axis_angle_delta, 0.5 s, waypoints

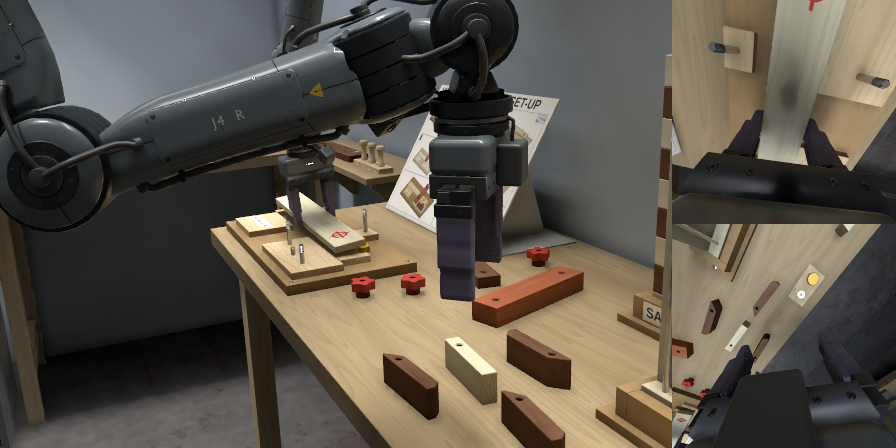R 451 -49 999, 0 0 -100, 0 -100 0, 94. L -16 569 859, 5 9 -99, -71 -70 -10, 56. Base. Camera 610 -675 1222, -41 87 -27, 91 41 -6

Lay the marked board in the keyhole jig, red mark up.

right position: 0.0 0.0 0.0
left position: 0.1 0.0 -0.9; rotation: 0.59 -0.55 -0.59 0.8; gripper: 4.7
base: 0.0 0.0 0.0
